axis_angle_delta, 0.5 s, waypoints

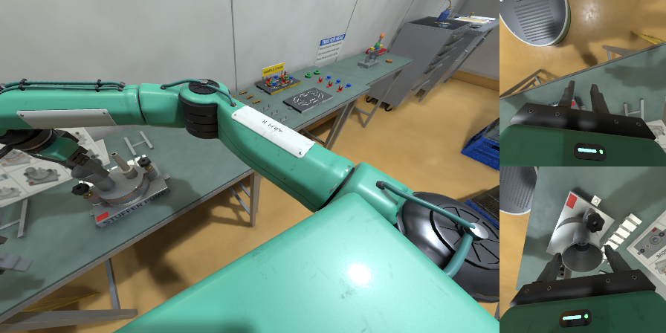R 590 222 163, 12 -10 -99, 67 75 0, 84. L 389 340 161, 0 0 -100, 36 93 0, 32. Base. Camera 122 -33 527, 56 -31 -77, -48 -88 0

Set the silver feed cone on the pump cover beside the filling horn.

right position: -0.1 -0.2 2.5; rotation: 0.39 -0.87 0.31 0.2
base: 0.0 0.0 0.0
